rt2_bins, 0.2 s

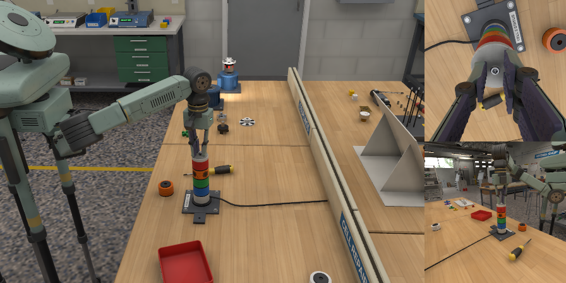R 715 -80 220, 0 0 -100, -96 29 0, 19. Base. Camera 838 -1132 848, -7 87 -49, 100 7 -2

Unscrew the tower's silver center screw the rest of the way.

0 128 128 128 128 128 128 255 128 128 128
